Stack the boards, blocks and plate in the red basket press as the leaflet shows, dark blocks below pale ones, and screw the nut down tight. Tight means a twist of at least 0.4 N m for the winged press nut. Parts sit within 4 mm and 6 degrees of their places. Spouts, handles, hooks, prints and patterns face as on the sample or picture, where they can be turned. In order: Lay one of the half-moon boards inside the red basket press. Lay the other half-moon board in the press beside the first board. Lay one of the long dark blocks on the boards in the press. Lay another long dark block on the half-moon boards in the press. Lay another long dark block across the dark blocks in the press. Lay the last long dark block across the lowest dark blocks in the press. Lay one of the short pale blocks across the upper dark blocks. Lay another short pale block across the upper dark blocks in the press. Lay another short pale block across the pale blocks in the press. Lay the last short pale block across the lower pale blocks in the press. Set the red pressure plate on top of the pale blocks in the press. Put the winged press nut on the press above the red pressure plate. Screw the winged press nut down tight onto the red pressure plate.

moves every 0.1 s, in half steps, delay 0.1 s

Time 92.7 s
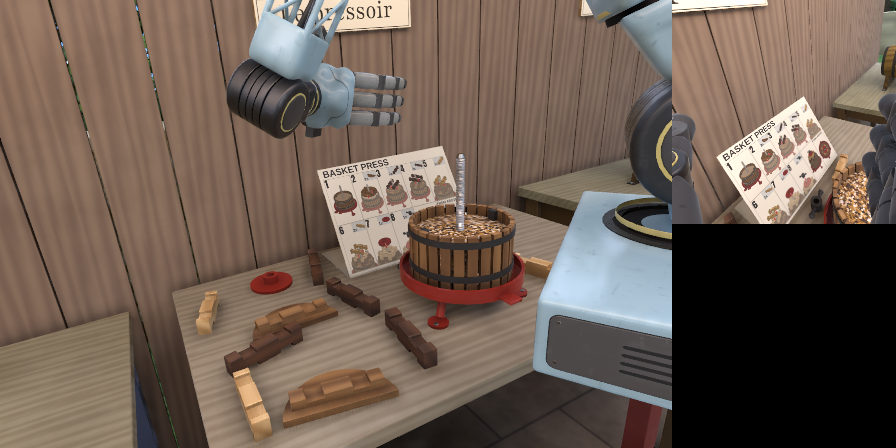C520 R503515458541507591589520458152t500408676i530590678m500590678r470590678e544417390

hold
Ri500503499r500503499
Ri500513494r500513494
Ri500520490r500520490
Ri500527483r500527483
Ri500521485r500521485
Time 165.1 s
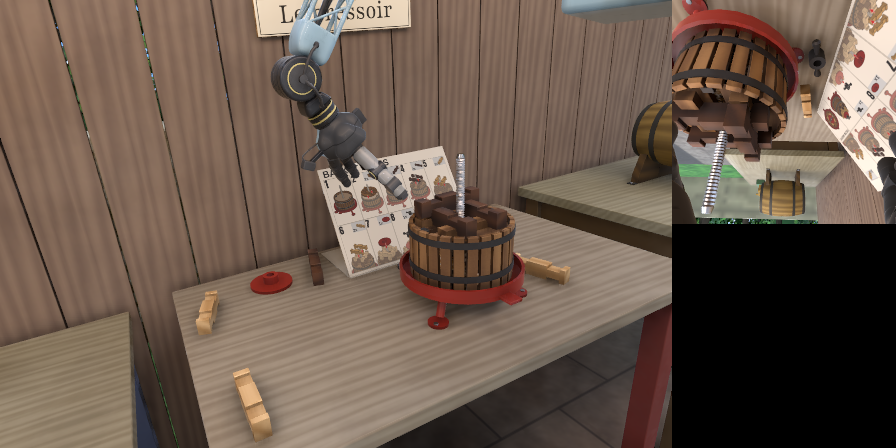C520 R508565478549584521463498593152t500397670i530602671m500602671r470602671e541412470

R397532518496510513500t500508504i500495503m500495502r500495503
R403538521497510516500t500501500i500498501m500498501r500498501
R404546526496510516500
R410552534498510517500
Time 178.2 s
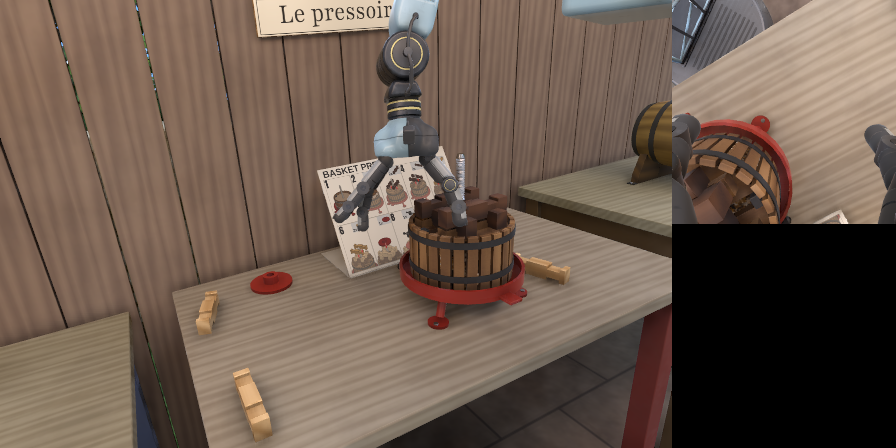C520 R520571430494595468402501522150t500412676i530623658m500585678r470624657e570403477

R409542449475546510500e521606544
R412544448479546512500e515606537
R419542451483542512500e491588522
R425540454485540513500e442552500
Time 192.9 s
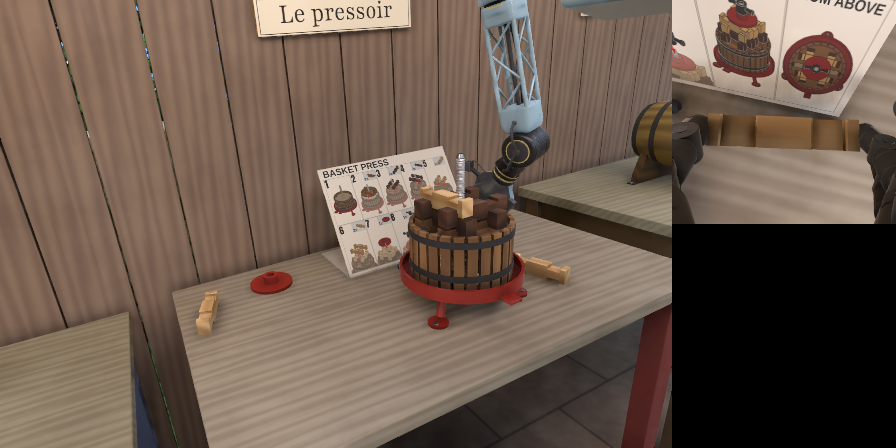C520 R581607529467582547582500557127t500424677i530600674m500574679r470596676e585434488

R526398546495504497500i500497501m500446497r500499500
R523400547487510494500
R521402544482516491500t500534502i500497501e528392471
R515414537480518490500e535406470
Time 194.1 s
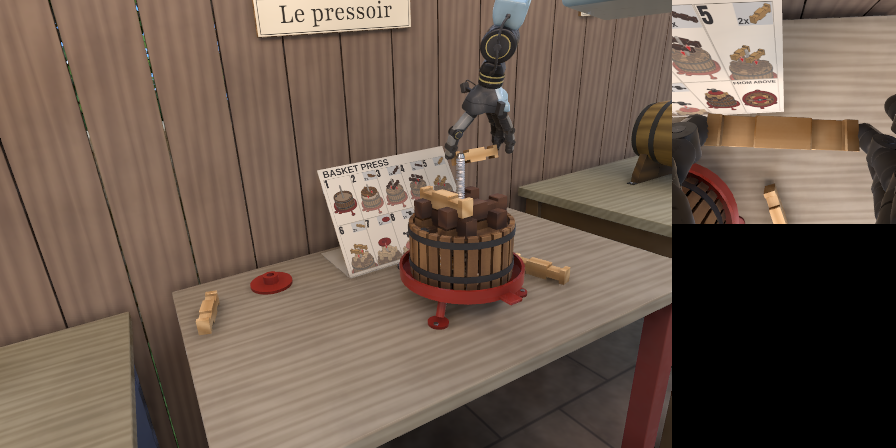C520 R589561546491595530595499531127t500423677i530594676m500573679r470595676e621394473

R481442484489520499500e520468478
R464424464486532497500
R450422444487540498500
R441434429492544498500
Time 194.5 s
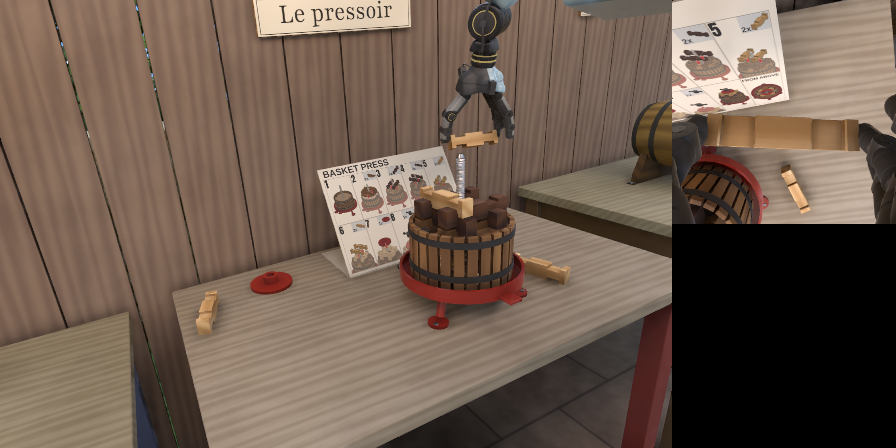C520 R585548541497597523599500513127t500423677i530594676m500573679r470595676e618383467

R447452427496542498500
R453468432501538498500e405442466
R459478435503536499500e413454468
R466484438504534497500e418464471
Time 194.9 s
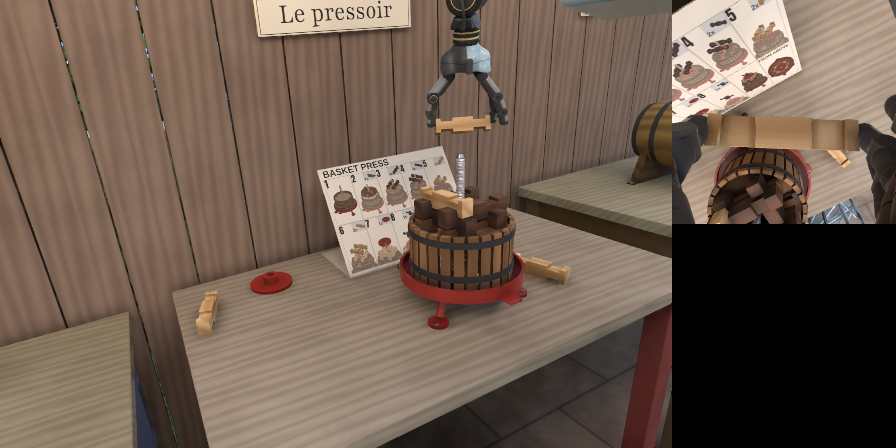C520 R574538526504597522598500483127t500423677i530594676m500573679r470595676e598370459

R470490443506532496500e419472474
R473496446506530496500e423478475
R475496447507528495500e431484477
R481500448508528493500e438490481
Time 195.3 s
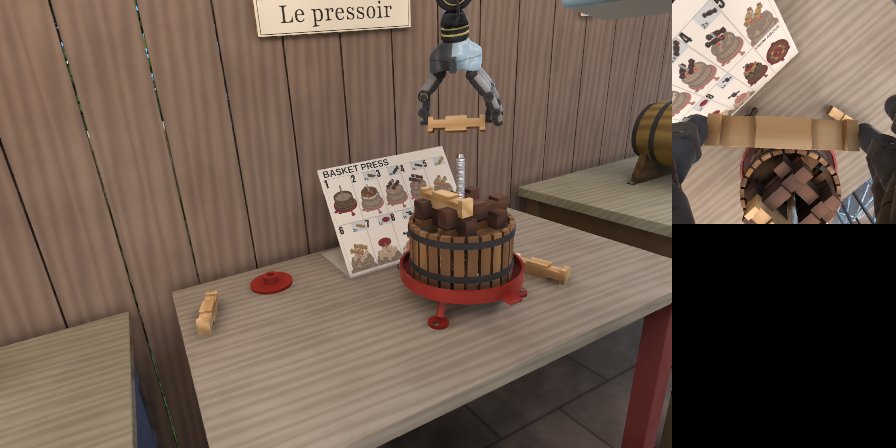C520 R568537514511596525592500460127t500423677i530594676m500573679r470595676e581364454

R485504450510528494500e436494482
R485506453510528494500
R486508451511530492500
R493514443512536488500
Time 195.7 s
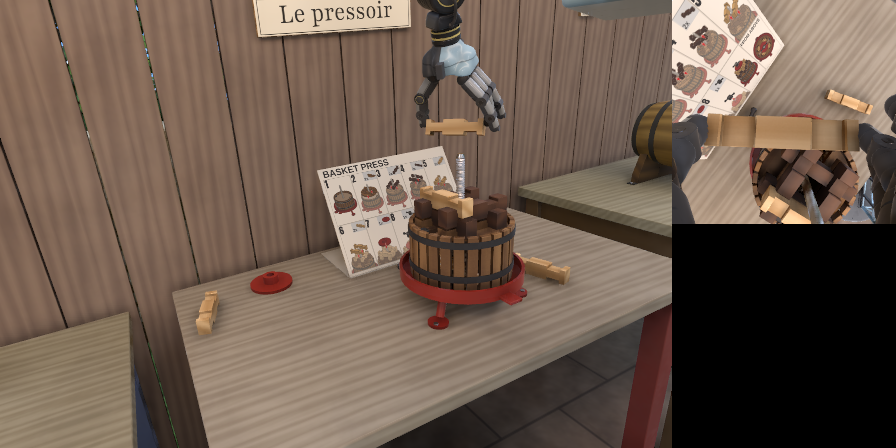C520 R564537504520594529582500442127t500423677i530594676m500573679r470595676e567364450

R496522436513540487500
R500534428514544485500
R509548424514546480500
R515558425512540481500
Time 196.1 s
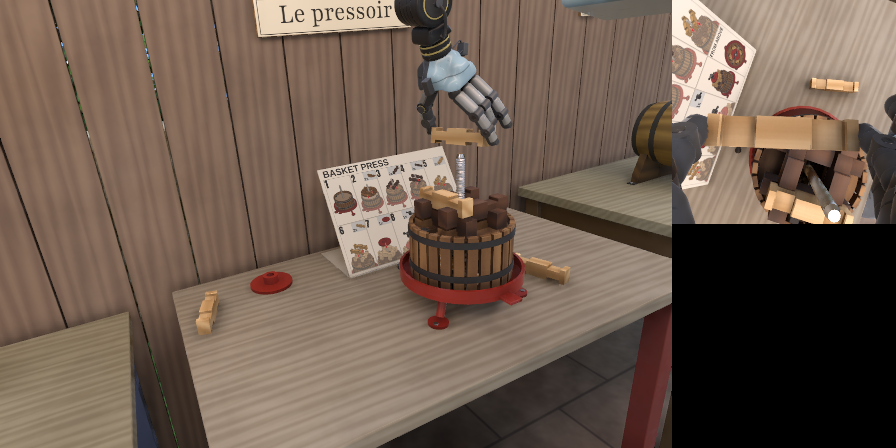C520 R565545487541587529557500418127t500423677i530594676m500573679r470595676e551371451

R517566430508532484500
R515566443505520489500
R507556459
R499540475498502499500
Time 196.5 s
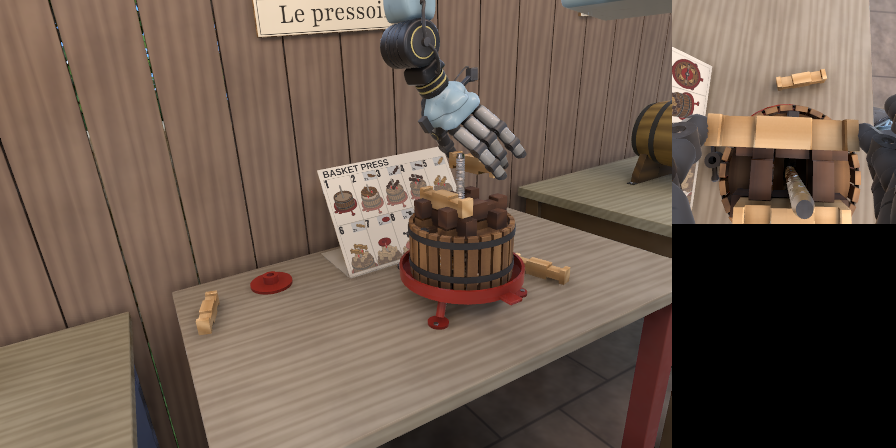C520 R568557476552582525543501410127t500423677i530594676m500573679r470595676e538386455

R495524487
R496514496
R496504498500500500500
R498500499
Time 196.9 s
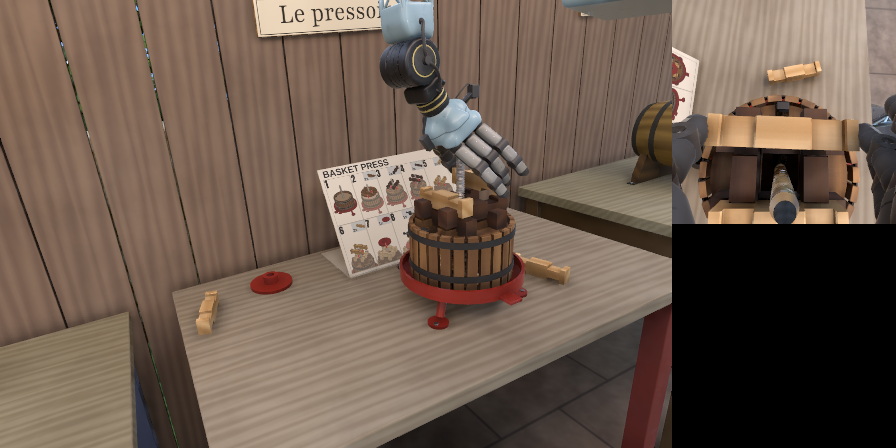C520 R567562473552582524543500410127t500423677i530594676m500573679r470595676e536390457

hold
hold
R496504498501498498500
R491510496502496496500
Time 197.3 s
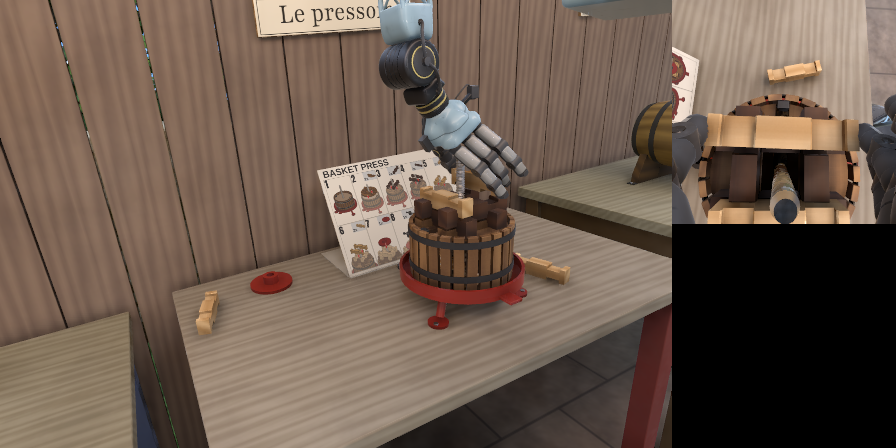C520 R567562473552582524543500410127t500423677i530594676m500573679r470595676e536390457

R491514496504496497500
R495518497
R501518498501498498500
R501518498
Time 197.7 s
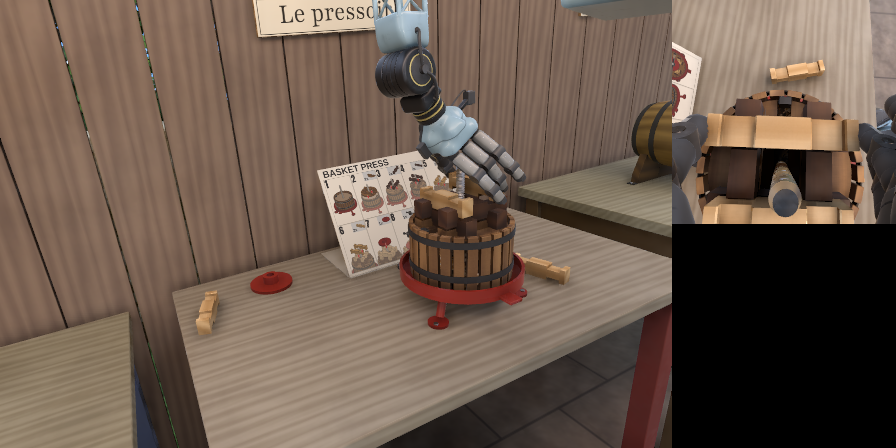C520 R565565472553581527545501410127t500423677i530594676m500573679r470595676e532395457

R499516497
R501514498t500533502m500450498
R503512499t500516502m500476502
Rt500501500m500500501
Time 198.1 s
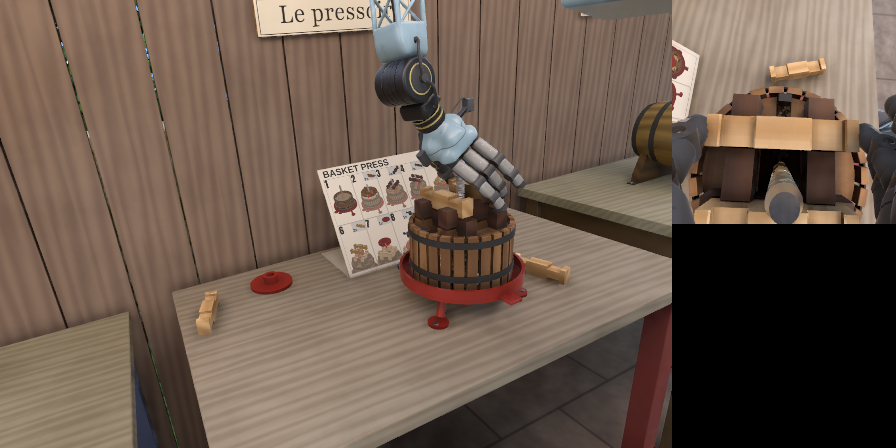C520 R565568472553580527545500411127t500423677i530594676m500573679r470595676e530398458

Rt500499500m500501500
hold
Rt500500501m500500501
Rt500500501m500501501
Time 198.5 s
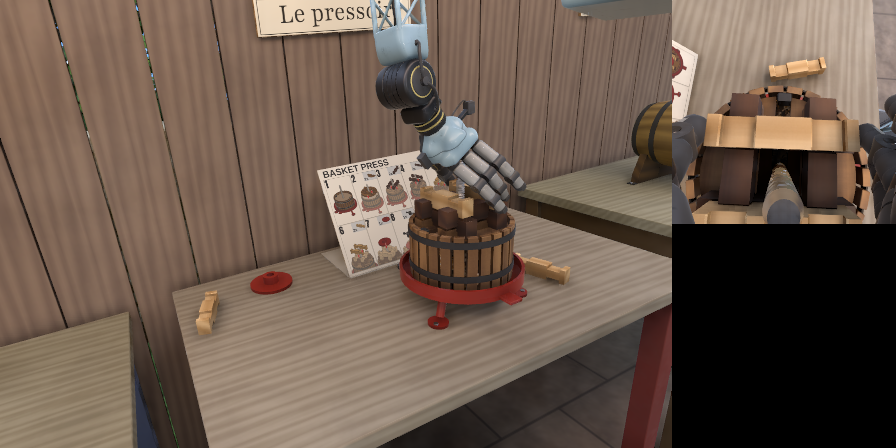C520 R566569472553580527545500411132t500420676i530594676m500576679r470595676e530398458

Rt500498501m500503501
Rt500497501m500502500
Rt500498500
Rt500498499i500515492m500502499r500514493
Ri500520489m500503499r500517491
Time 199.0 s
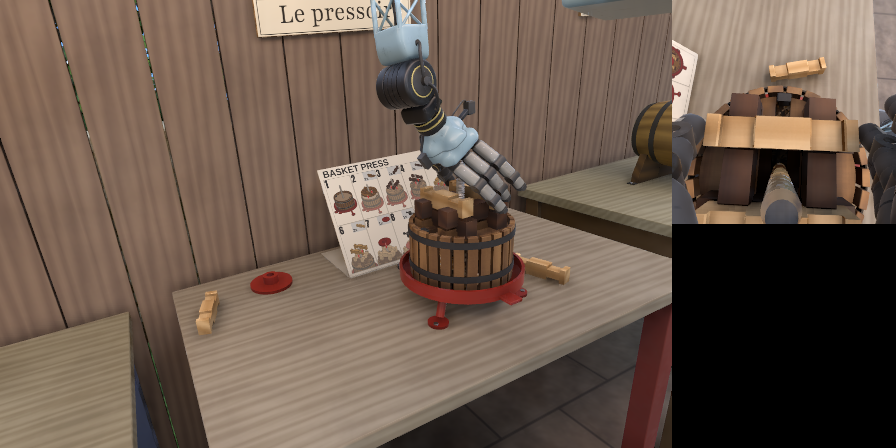C520 R566569472553580527545500411137t500418677i530595676m500578680r470595676e530398458

Rt500498499i500522486m500503499r500516490
Ri500515489r500516489
R496492498i500510492m500502499r500512491
R491480496t500498500i500507494r500510492
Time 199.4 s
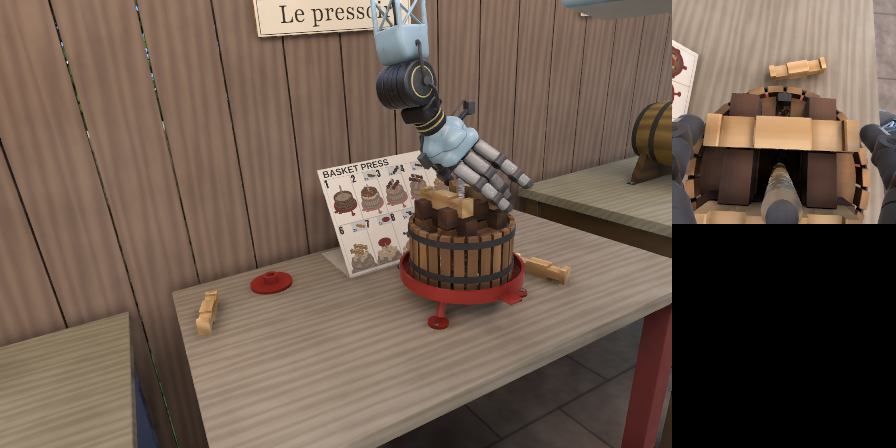C520 R566569472553580527545500411142t500416676i530619661m500581679r470618662e530398458

R472464489t500501500m500498500
R447452481t500506500m500494500
R424454474500498500500t500509500m500491500e493458456
R406464469500494500500t500510500m500489500e482470455
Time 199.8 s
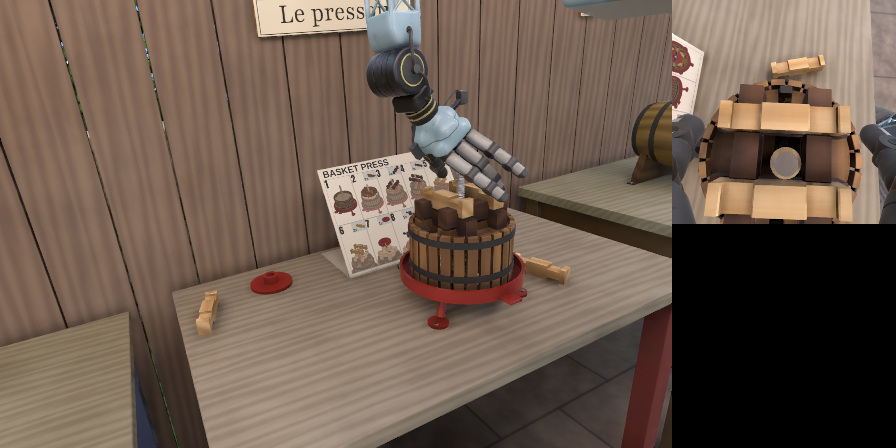C520 R557561469553580528545501411135t500419676i530624657m500578678r470625657e529389451

R398476467500488500500t500508500m500489500
R393488472501484498500t500506500m500489500
R393502474501478498500t500506500m500489500
R392512475501474498500t500507500m500489500
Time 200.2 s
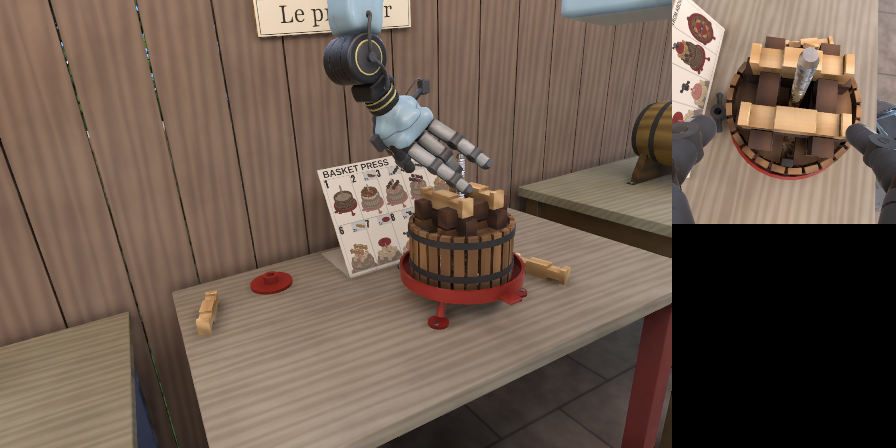C520 R535556462550580533554501416112t500428677i530624657m500564678r470625657e521388442

R393522478500472500500t500508500m500489500
R393530481500470500500t500508500m500489500
R396536484501470498500t500509500m500489500
R398540485500470500500t500509500m500489500
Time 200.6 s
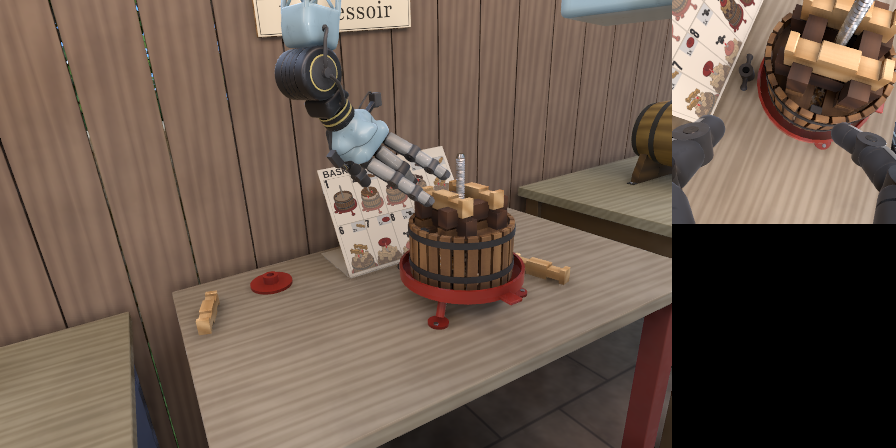C520 R509562458542579544572500431088t500438677i530624657m500549678r470625657e508396435

R399544488502470501500t500509500m500489500
R401546489502470501500t500509499m500488499
R400548491502470501500t500509499m500495499
R402548492502470501500t500509500m500495500
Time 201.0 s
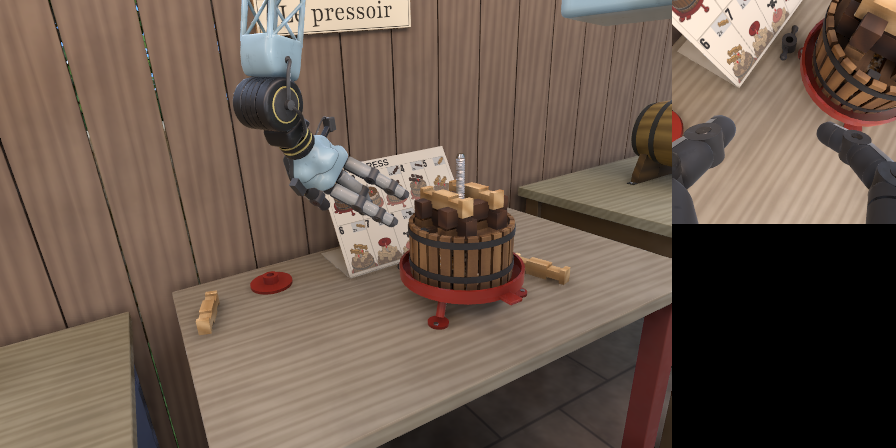C520 R487572455532579552585499448065t500448676i530624657m500536678r470625657e497407429

R402550494502470501500t500510500m500496500
R402550494502470501500t500511500
R400548495501470503500t500512500
R400548495501470503500t500504499i500499501m500493499r500499501
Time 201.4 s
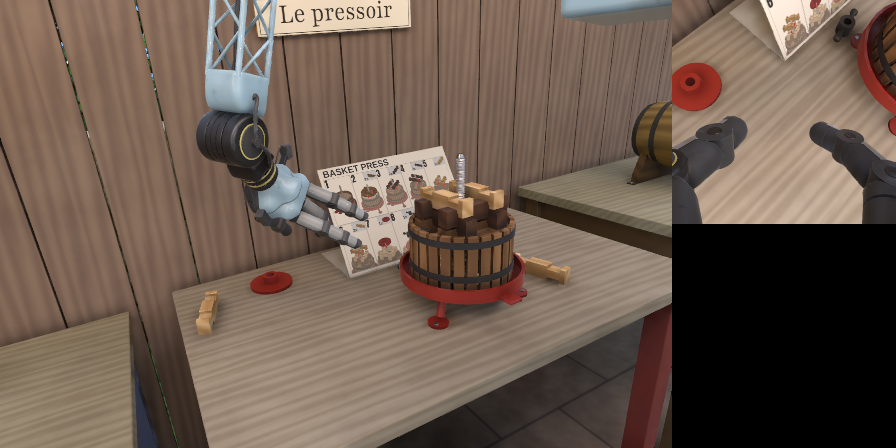C520 R468581454523578558594499465051t500458676i530624657m500533678r470625657e489420423

R400548495502470501500t500512497i500496504m500479494r500495504
R402546496502470501500t500502500i500501500m500501501r500499500
R400544495501470503500t500502501m500508502r500501499
R399544497501470503500
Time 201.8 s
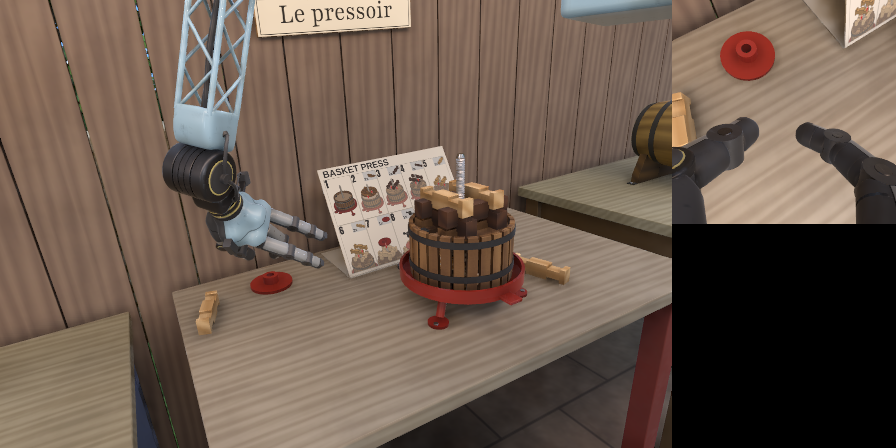C520 R446591452510577562599499485035t500466675i530624658m500524677r470622659e483433417

R398546499501470503500
R400548500501472503500
R406548500501476503500
R416548503501482503500
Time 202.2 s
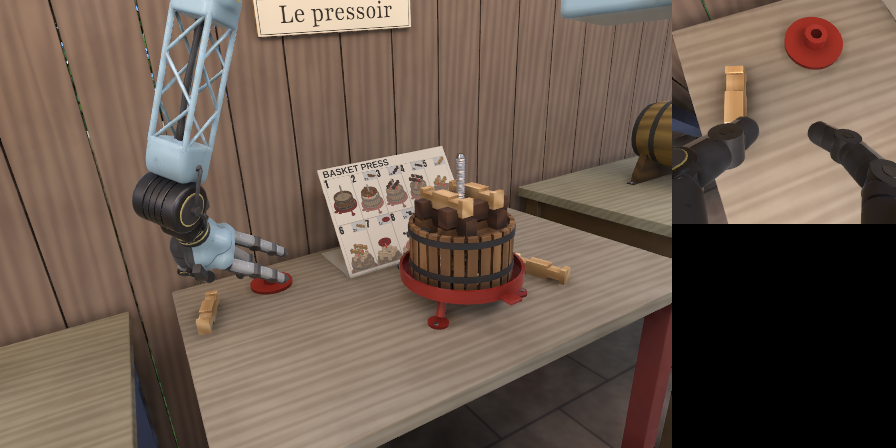C520 R424601452497577564600499505043t500465676i530625657m500532678r470624657e479448413

R438544507501488503500
R464536509
R485520508
hold
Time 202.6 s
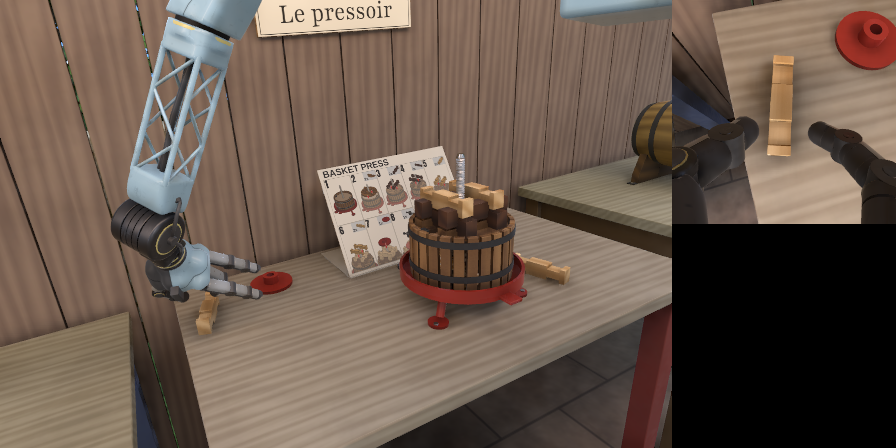C520 R413610453493577564599499512044t500465676i530625657m500532678r470624657e479459411

R499500502
hold
hold
R500510509
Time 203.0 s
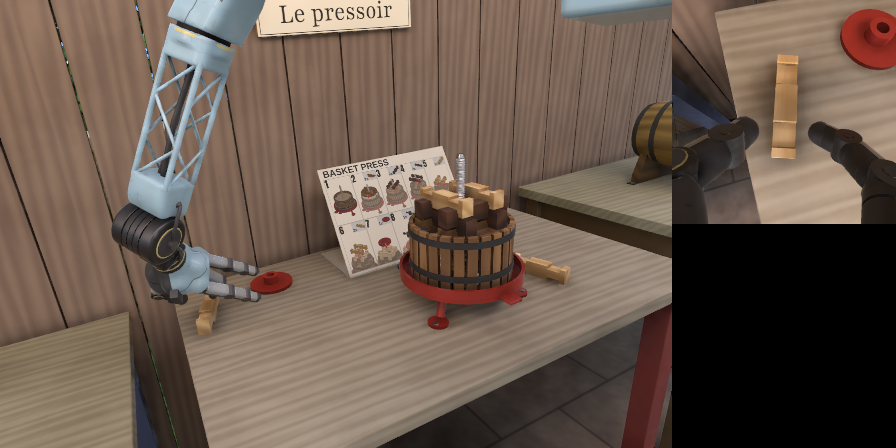C520 R412610453492577564599500512044t500465676i530625657m500532678r470624657e479459411

R501526521
R503540526
R500544522
R499538515
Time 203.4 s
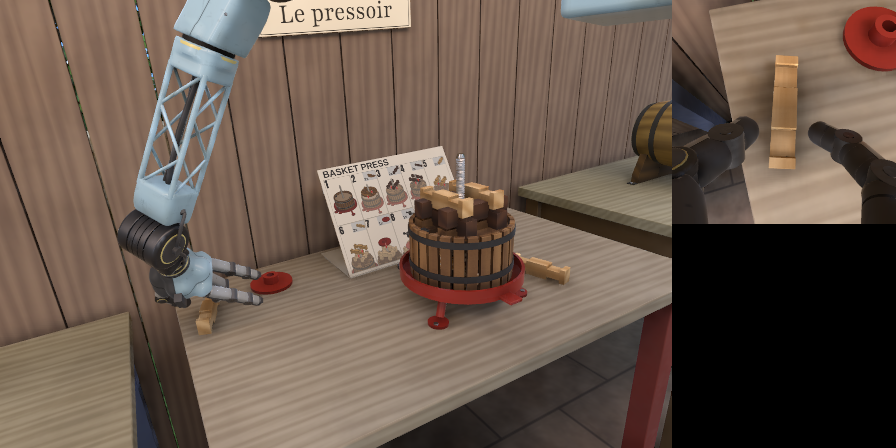C520 R412618458492577564599500512044t500465676i530625657m500532678r470624657e480467412

R500532509t500501500
R502524505t500504500m500496500
R501516503t500508500m500493500
R500510500t500510500m500490500
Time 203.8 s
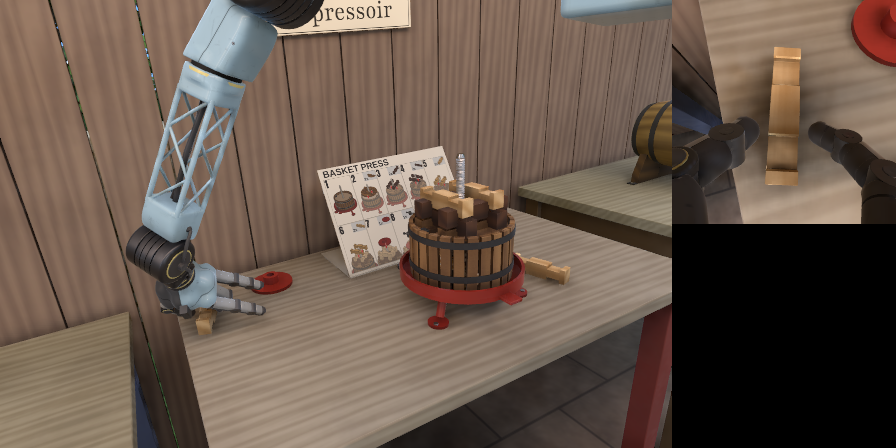C520 R412623459492577564599500512040t500467676i530625657m500530678r470624657e481473412

Rt500502500m500498500
Rt500509497i500497502m500486496r500497503
R499498502500502500500t500520493i500494505m500471488r500493506
Rt500529487i500493506m500459479r500493506
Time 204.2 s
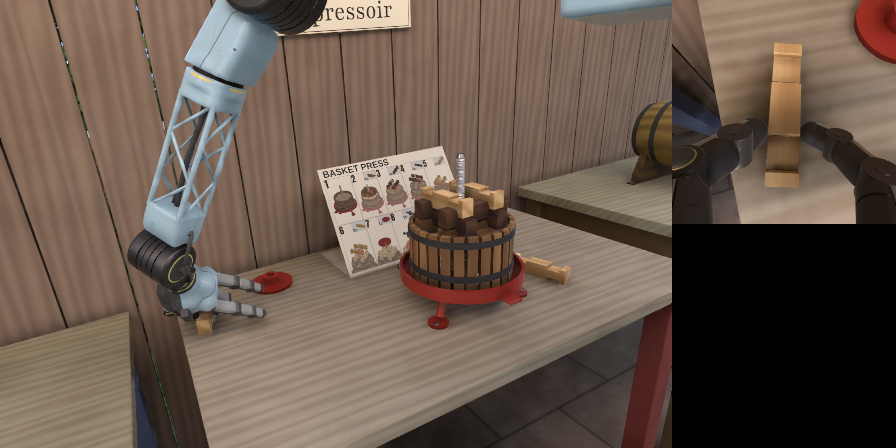C520 R412624459492577564599500512023t500475675i530623659m500521677r470623658e481474412

Rt500529487i500492506m500460478r500492506
Ri500492506m500459478r500492506
Ri500492506r500492506
Ri500492505r500492505
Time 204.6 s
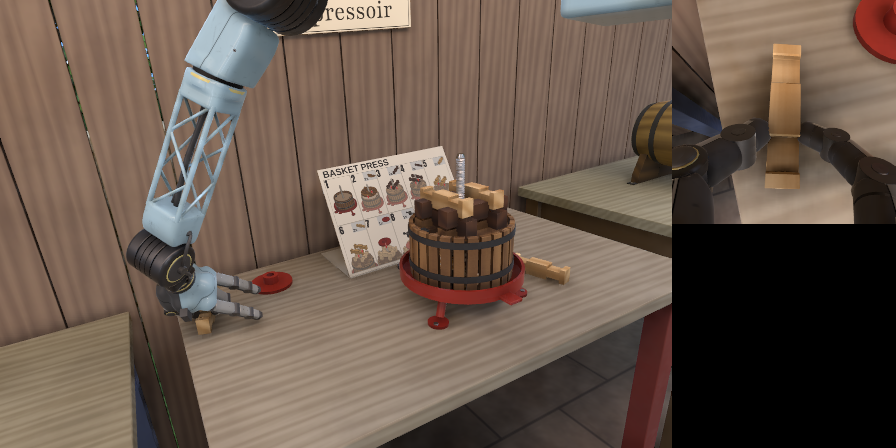C520 R412624459493577564599500511021t500477675i530613666m500521677r470613666e481474412

R503492499i500492505r500492505
R505482498i500492505r500493504
R515466496i500492505r500493504
R532450494
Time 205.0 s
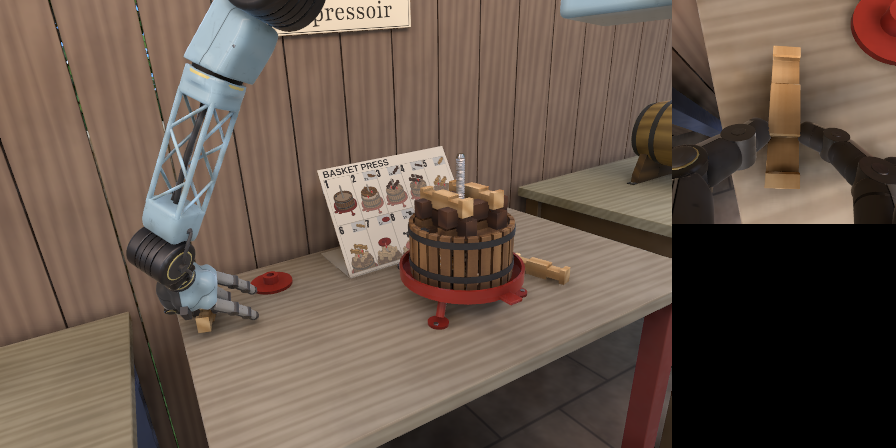C520 R413621459493577564599500511021t500477675i530604672m500521677r470604672e480469413

R551436492i500496502r500496502
R571430486500502500500
R585430482500508500500r500497501
R589434482501514498500i500498500r500497501e505408503
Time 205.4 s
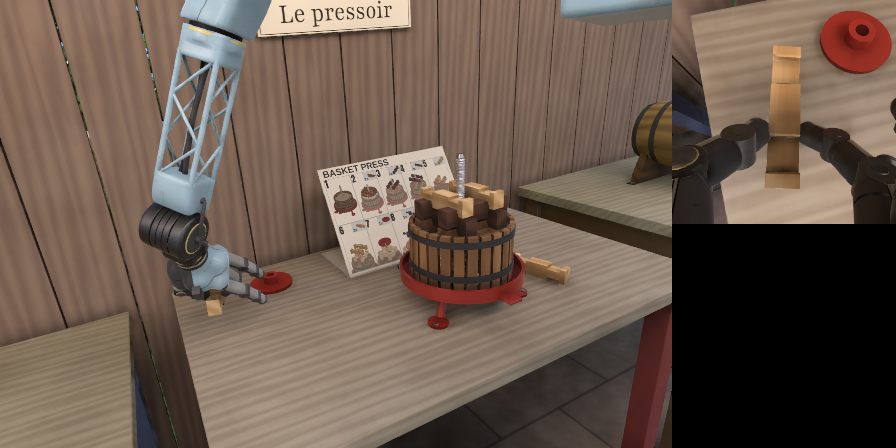C520 R425608456492577564599501511021t500477675i530598675m500521677r470599675e480448415

R592438481499522497500e506422501
R591440478499528497500i500497501r500497501e512430508
R591440478501532498500e515434510
R590440480501532498500
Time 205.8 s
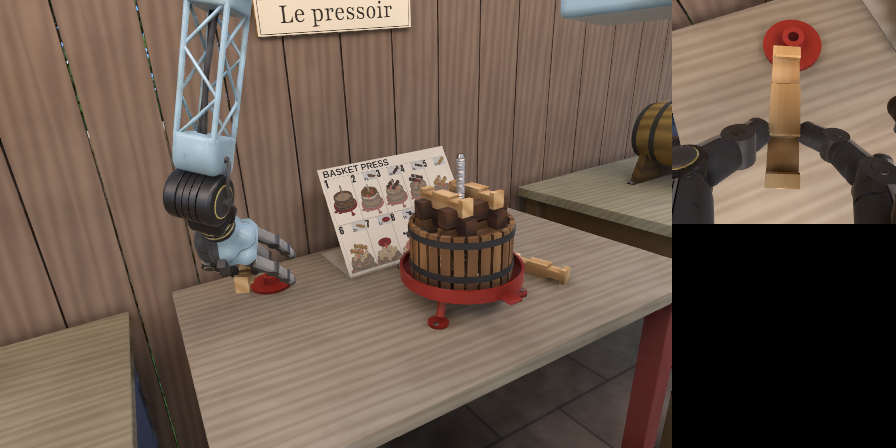C520 R445595452502577564600501495021t500477675i530596676m500521677r470595676e483431416

R592442481499534497500
R592440481499534497500
R591442478499534497500
R591442478501532498500
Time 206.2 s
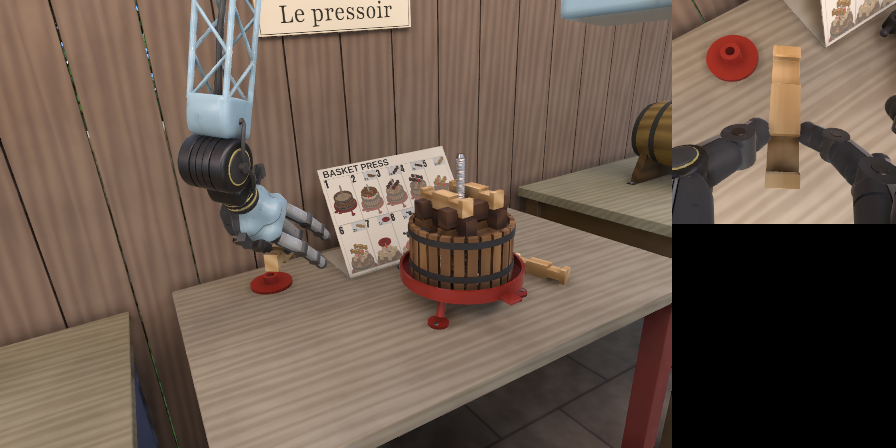C520 R464582448517577561596501472021t500477675i530595676m500521677r470594676e488417419

R592442481501532498500
R593442483499534497500
R595444484499534497500
R596448487501534498500
